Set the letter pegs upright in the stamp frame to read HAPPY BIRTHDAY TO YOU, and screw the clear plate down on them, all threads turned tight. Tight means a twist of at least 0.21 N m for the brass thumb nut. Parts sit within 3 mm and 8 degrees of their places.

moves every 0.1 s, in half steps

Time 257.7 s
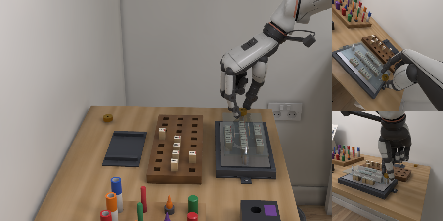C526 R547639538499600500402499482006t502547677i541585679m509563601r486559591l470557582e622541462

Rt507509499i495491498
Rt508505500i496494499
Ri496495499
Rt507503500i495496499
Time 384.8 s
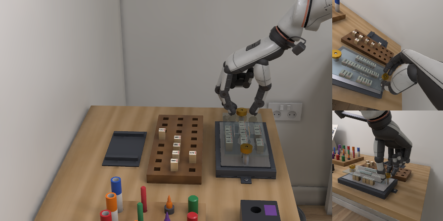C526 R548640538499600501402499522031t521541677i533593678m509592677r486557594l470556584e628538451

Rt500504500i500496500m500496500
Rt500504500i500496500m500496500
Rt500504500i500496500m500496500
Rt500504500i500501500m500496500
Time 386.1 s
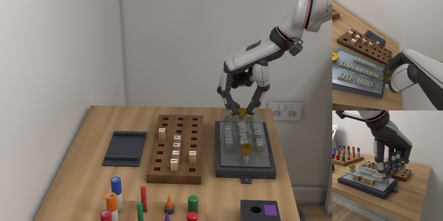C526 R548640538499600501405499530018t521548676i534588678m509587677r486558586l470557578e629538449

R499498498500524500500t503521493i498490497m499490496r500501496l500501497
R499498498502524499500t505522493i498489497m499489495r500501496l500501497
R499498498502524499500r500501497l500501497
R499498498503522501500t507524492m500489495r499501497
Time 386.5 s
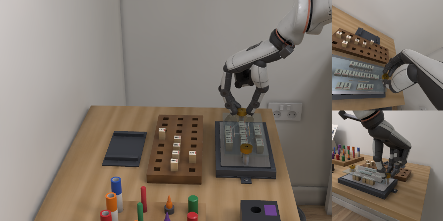C526 R547640537499600500412499547017t518548676i535587678m508586677r486558581l470558574e630538445

R500498500501522502500t509527491i497488496m500487495r499502498l500501498
R500496500500524500500t510527490
R499496498502524499500m499487494r500502499
R499498498502524499500t512527490
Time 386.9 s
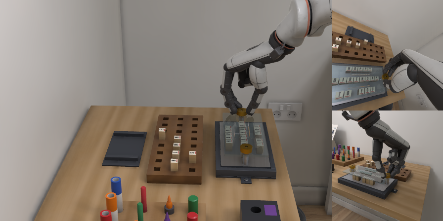C526 R548640537499600500420499560016t516549675i535587678m509586677r486560580l469559572e632538442

R499498498500522500500
R499498498500516500500
R499496498502512499500t514527491i496487496
R497496499502510499500
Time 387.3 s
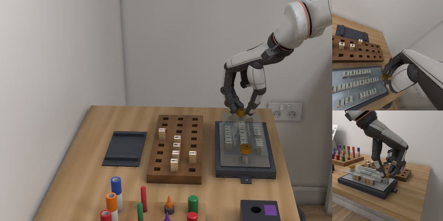C526 R548640538500600501429499571015t516549675i535587678m508584676r486561579l469559572e633538441

R497498499500508500500t515527491i496486495m500490496
R499498498500508500500
R498498497500508500500
R498498497500508500500t516528490i497485495m499492497
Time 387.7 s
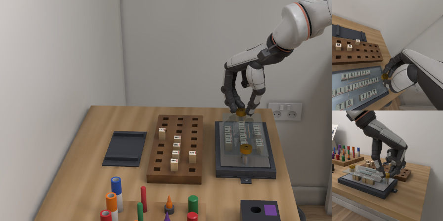C526 R548640538500600501433499574015t517549676i534588678m509583676r486561579l469559572e633538441

R499498498500510500500
R497498499500510500500
R497498499500508500500
R497498499500508500500t517528489
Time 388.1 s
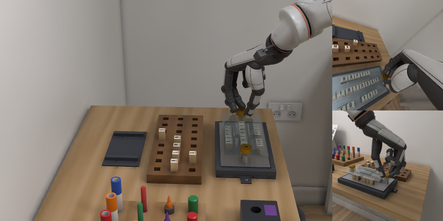C526 R548640538500600501437499578015t517548676i534587678m508582676r486561579l469559572e634538440

R497498499500510500500
R497498499500510500500
R497500499500510500500
R497500499500510500500
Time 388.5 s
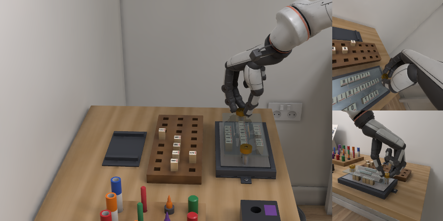C526 R548640537500600501442499582016t522548676i534588678m508583677r486561579l469559572e634538440

R497500499500508500500
R497500499500508500500
R497500499500512500500
R497500499500518500500
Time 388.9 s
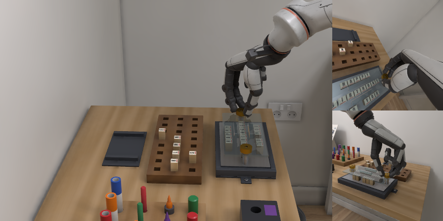C526 R548640537500600501446499584016t522549676i534588678m508584677r486561579l469559572e634538440

R497500499500520500500
R497500499500516500500
R497500499500512500500
R497500499500510500500t512527490i497484494
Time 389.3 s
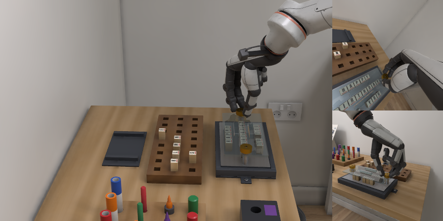C526 R548640537500600501457499590016t521549676i534588678m508584677r486561579l469559572e634538441

R497500499500510500500
R500500500500498500500
hold
hold
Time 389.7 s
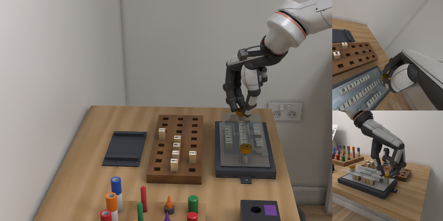C526 R548640537500600501456499590016t521549676i534587678m508584677r486561579l469559572e634538441

hold
hold
R500500500500500500500
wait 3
Rt509519494i497488496m500493497
Rt503506499i499497499m500498499
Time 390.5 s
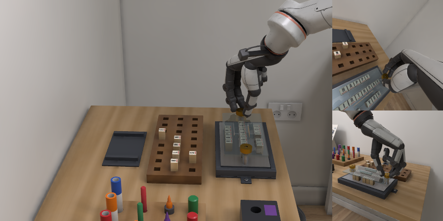C526 R548640537500600501456499590016t521549676i534588678m508584677r486561579l469559572e634538441

Rt500499500i500501500m500501500
Rt500499500i500502500m500501500
Rt501499500i500502500m500502500
Rt501499500i500502500m500503500
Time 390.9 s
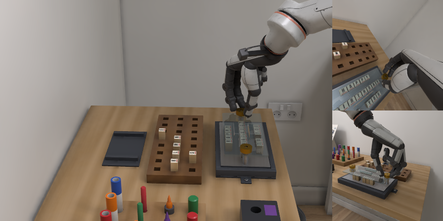C526 R548640537500600501456499590021t520546676i534590678m508586677r486561579l469559572e634538441

Rt501494500i500506500m500507500r500499502l500499502
Rt501486500i500511500m501513501r500498506l500498505
Rt501482500i499515500m501516501r500498505l501497508
Rt500486500m501514500r500498509l501499506
